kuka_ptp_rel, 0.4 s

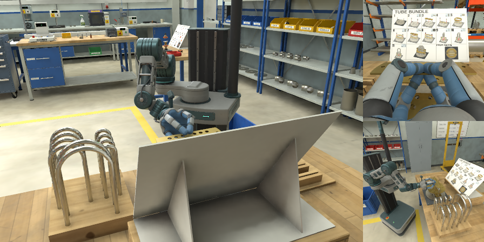R joints 86 -99 57 101 -61 -53 81, 599 161 174, 72 70 2, 50 -49 -71, 4, tips 0 -10 156, 10 0 156, 0 12 155, -12 0 155. Torso joints 574. Base. Camera 1393 470 561, -86 -35 -37, -37 93 -2

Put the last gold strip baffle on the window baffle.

PTP_REL {A1 1.29, A2 -0.31, A3 4.84, A4 -4.08, A5 -4.00, A6 0.42, A7 -3.55}
GRIP(0.0)
SET_thumb({thumb_x 1.0, thumb_y 0.0, thumb_z 0.1})
SET_index({index_x 0.0, index_y 0.0, index_z -1.0})
SET_ring({ring_x -1.0, ring_y 0.0, ring_z 0.0})
